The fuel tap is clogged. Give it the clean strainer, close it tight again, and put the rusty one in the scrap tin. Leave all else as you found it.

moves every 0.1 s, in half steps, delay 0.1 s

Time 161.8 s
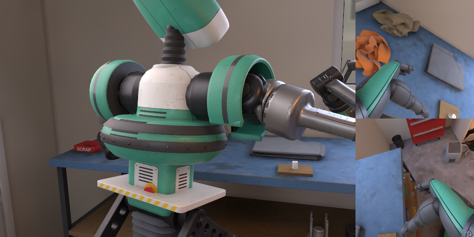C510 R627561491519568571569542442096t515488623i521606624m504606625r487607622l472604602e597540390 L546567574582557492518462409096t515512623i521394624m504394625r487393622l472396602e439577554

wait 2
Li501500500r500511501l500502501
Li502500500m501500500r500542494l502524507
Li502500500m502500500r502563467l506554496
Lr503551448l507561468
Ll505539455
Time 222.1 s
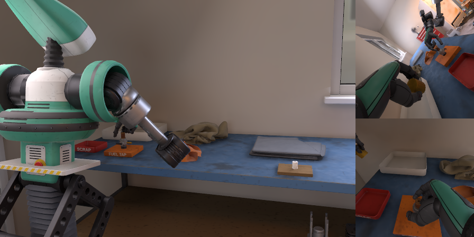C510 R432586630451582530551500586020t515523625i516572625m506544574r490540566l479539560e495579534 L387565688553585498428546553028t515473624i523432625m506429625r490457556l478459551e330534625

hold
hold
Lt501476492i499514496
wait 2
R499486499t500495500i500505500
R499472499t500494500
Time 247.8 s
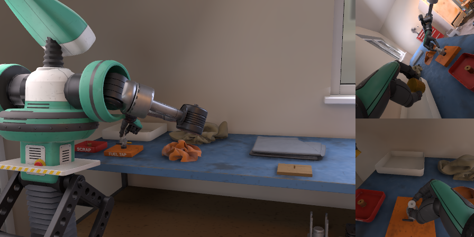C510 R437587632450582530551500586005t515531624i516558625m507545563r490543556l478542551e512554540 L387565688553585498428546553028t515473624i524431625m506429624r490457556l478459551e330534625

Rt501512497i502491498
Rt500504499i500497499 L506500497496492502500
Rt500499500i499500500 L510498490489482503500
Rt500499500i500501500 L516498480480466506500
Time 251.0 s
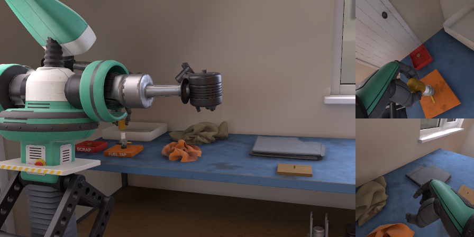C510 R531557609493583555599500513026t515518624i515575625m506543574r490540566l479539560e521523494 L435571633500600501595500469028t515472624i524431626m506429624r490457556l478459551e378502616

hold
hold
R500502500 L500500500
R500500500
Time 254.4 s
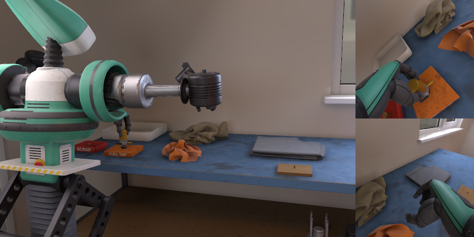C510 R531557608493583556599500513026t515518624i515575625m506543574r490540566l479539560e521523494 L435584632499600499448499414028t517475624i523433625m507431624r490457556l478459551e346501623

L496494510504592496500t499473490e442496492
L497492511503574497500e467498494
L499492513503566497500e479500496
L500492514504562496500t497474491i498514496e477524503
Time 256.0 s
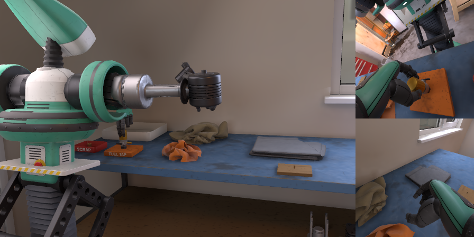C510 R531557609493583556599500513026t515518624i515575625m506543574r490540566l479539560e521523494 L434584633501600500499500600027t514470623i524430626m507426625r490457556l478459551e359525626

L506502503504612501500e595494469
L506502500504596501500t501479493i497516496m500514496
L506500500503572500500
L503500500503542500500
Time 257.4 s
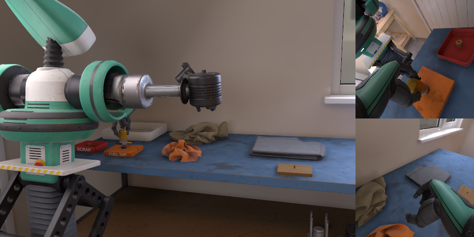C510 R531557609493583555599500513026t515518624i515575625m506543574r490540566l479539560e521523494 L434584634500600501574500567031t512473624i524430626m508426625r490457556l478459551e379524620

L501498501499458499500t500504500i499497500m500497500
L500498500500432500500t501507500i499495500m499495500r500502503l500501501
L500498500497406500500t502506501i499495500m499496500r500503504l500502505e438508524
L497496503497392500500t503504500i499496499m499498500r500501505l500501504
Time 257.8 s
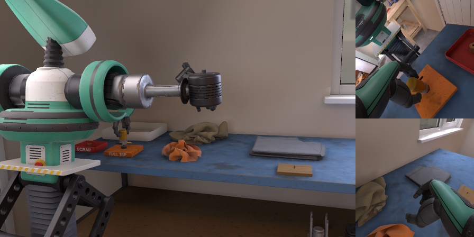C510 R531557609493583555599500513026t515518624i515575625m506543574r490540566l479539560e521523494 L435584634500600501551499586039t512478624i524426626m508422625r490458557l478459551e376525621

L496496504497390500500t502502500i500499499m499502500r500501503l500501503e400500527
L497496503497390500500m500504500r500500502l501500502
L499494501496388499500m500504500r500500502e386492513
L499496501497388497500i499503500m500503500r500500502l501500502
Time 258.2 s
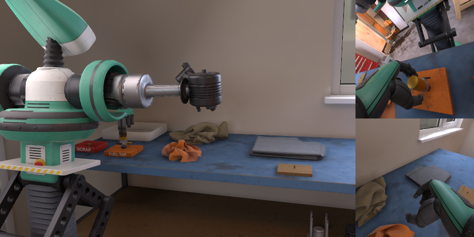C510 R531557609493583555599500513026t515518624i515575625m506543574r490540566l479539560e521523494 L434584634499600501476499597045t514482624i524421625m506421625r490460561l478461556e357525626

L497496500499388499500r500500502l500500502e395476497
L497496500499390499500i499503500r500500502
L499496499497394497500i500503500r500500502l500500502e432440485
L501496496498408496500r500500502e464418483
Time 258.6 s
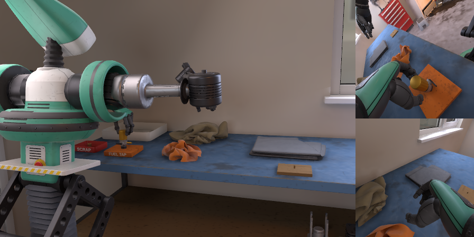C510 R531557609493583555599500513026t515518624i515575625m506543574r490540566l479539560e521523494 L434584634499600501418499558043t514482624i523423625m506424625r490459564l479461558e336520626

L501496496500424497500
L501498493499436499500i500500501
L500500494497440500500i500499500e515436484
L500500494496440502500e515460490
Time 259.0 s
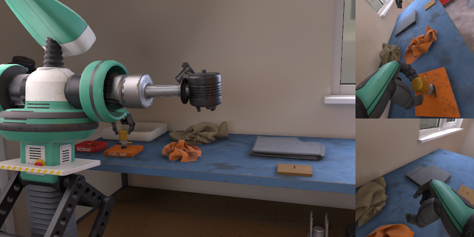C510 R531557609493583555599500513026t515518624i515575625m506543574r490540566l479539560e521523494 L434584634500600501400500492042t514482624i523425625m506424625r490459566l478461560e332504623

L500500497497440500500
L500500497499438501500
L501500499499428501500
L501500499499410501500e547498506
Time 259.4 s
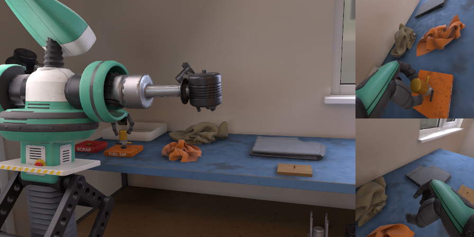C510 R531557609493583555599500513026t515518624i515575625m506543574r490540566l479539560e521523494 L434584633500600500413500450043t514482624i523424625m506424625r490459566l479461560e335498621

L501502499499396501500
L501502499497390503500e589498502
L501504499497388503500
L501502499497388503500e602510492
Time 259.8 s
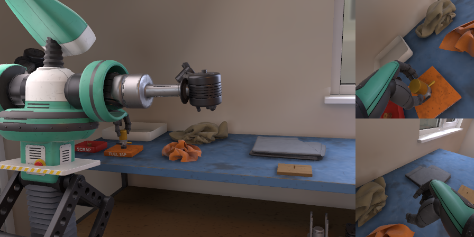C510 R531557609493583555599500513026t515518624i515575625m506543574r490540566l479539560e521523494 L434584633501600500466500406043t514482624i523424625m506424625r490459566l479461560e348499622

L501502499497388503500
L501502499497388503500e589528488
L501502499494388503500
L500502497494388503500e569536485
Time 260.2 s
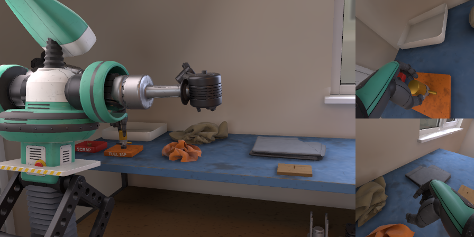C510 R531557609493583555599500513026t515518624i515575625m506543574r490540566l479539560e521524494 L435583634501600501544500410043t514482624i523424625m506424625r490459566l479461560e367502621

L499502499494398503500
L500500500497422503500
L500502500499452501500
L499500499500478500500
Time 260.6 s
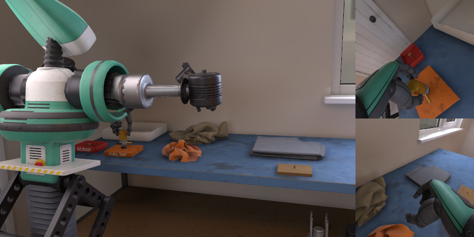C510 R531557609493583555599500513026t515518624i515575625m506543574r490540566l479539560e521523494 L435583634500600500590500456043t514482624i523424625m506424625r490459566l479461560e378510619

hold
hold
L500500500
Lt501495500i500504500m500505500
hold
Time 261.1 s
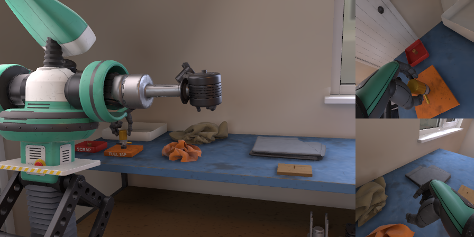C510 R531557609493583555599500513026t515518624i515575625m506543574r490540566l479539560e521523494 L435583633500600501595500469043t514482624i523424625m506424625r490459566l479461560e379511618

Li500504500m500505500
Lt500496500i500504500m500505500
Lm500501500
Lt500501500i500504500
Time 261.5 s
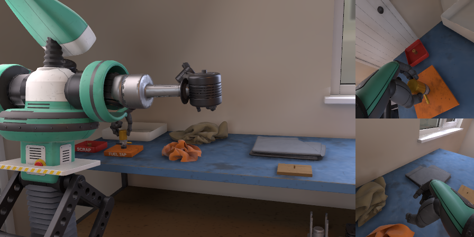C510 R531557609493583555599500513026t515518624i515575625m506543574r490540566l479539560e521523494 L435584633500600501595500469034t515478624i523428625m506429625r490459566l479461560e379511618

Li500504500
hold
Lt500495499i500501500m500503499
Lt501486498i500504499m500507498r500500498l500500498
Lt501487498r500500497l501500497
Lt501486497i499506498m500507498
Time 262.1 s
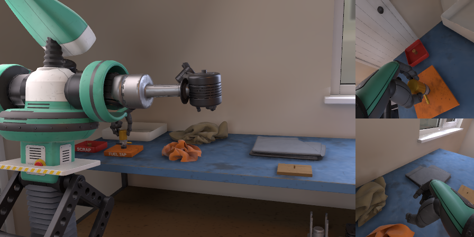C510 R531557609493583555599500513026t515518624i515575625m506543574r490540566l479539560e521523494 L434584633500600500595500469031t515477624i524432625m506430625r490459566l479461560e379511618

L500500500500508500500t501485496i499507498m499509497r500500497l501499497
L500500500500526500500t501483496r500500497
L499498499500552500500i499508498l500500498
L499498499501582499500t500483495m500509497r500500497l500500498e466464507
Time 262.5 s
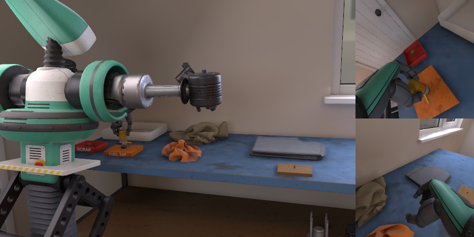C510 R531557609493583555599500513026t515518624i515575625m506543574r490540566l479539560e521523494 L435584633500600500592500462028t516475624i524433625m506430625r490459561l479460555e378510619

L499498499503604497500t500482495l500500498
L499496499504612498500t500480494i499509498m500510497r500499497l500499498
L497496500504612498500t500477493i499510497m500511496l500499498e427464510
L496496502504612498500t500476493m500512496
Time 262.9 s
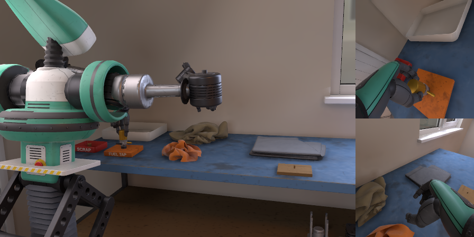C510 R531557609493583555599500513026t515518624i515575625m506543574r490540566l479539560e521523494 L435584633500600500548500412028t517475624i524433625m506431625r490459558l479460553e368503621

L496494502503612497500t499476492r499499498l500499498e403480510
L494494503503612497500m500511496
L496494504503614497500e400496501
L494492506503612497500
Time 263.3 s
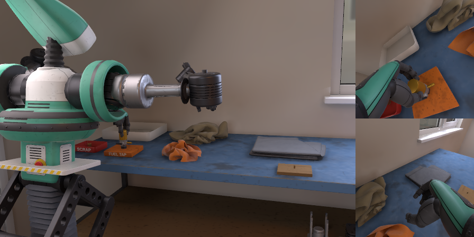C510 R531557609493583556599500513026t515518624i515575625m506543574r490540566l479539560e521523494 L435584633500600500469499405028t517475624i524434625m506431625r490458556l478458551e350499623

L496492507504602496500e429500493
L497492509504582496500e463486490
L499490510503566497500e483478489
L499490513503558497500t497477493i498511497r500499500e483502498
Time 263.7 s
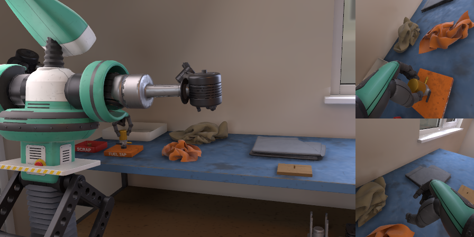C510 R531557609493583556599500513026t515518624i515575625m506543574r490540566l479539560e521523494 L434585632499600500413499450028t517475624i524433625m506431625r490458556l478458551e337498621

L500490514504556496500e469540509
L499490516503558497500
L498492517503560497500
L499492518503562497500
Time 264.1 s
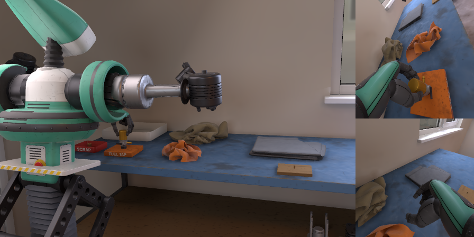C510 R531557608493583556599500513026t515518624i515575625m506543574r490540566l479539560e521523494 L434585632498600500400498491028t518474624i524432625m506431625r490457556l478458551e333504623

L499492518501574499500
L500494517501588499500t495479493i497514496e536562515
L502494516500600497500e560550513
L500496514500606497500e587534510
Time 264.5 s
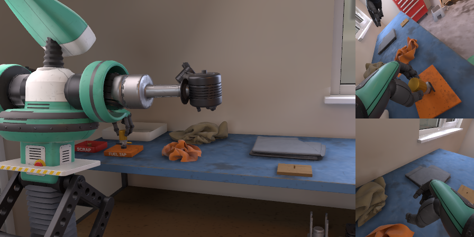C510 R531557608493583556599500513026t515518624i515575625m506543574r490540566l479539560e521523494 L434585632499600501411498545028t518473624i525430626m506430626r490457556l478458551e335518626

L502496513501610499500t493481494i498517495m500513495e602526503
L503498511501612499500e614516495
L503498508501612499500e617510487
L503500508503612500500m499516494e613502477
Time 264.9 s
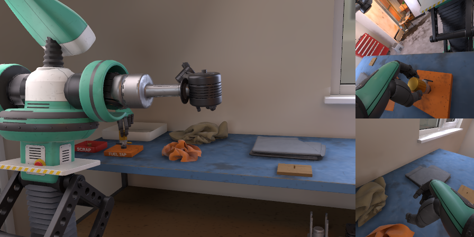C510 R531557608493583556599500513026t515518624i515575625m506543574r490540566l479539560e521523494 L434584632500600501460500592028t516472624i525429626m506429626r490457556l478458551e354524627

L504500507504612501500t499482494e605496470
L504500504504612501500e594492468
L503500503503596500500
L503500503501570501500t502482494i497514496
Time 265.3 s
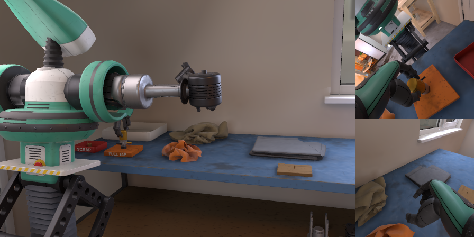C510 R531557609493583555599500513026t515518624i515575625m506543574r490540566l479539560e521523494 L434584633501600500548499588027t512472623i525431625m506428626r490457556l478458551e374524622

L502500504501540501500
L503500503501516501500t504480494
hold
hold
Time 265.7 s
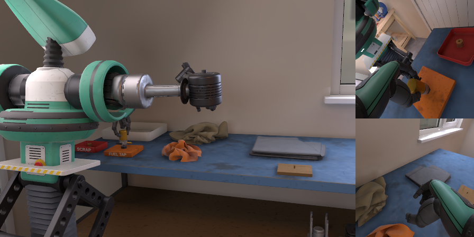C510 R531557609493583555599500513026t515518624i515575625m506543574r490540566l479539560e521523494 L434584633500600499575500567028t511473623i524432625m506429625r490457556l478458551e380524619

Lt504482495i498512497m500514496
L502500504501496499500t502492498i499506499m500506498
L502500504501492499500t500501500i500499500m500499500
L502500504500486500500
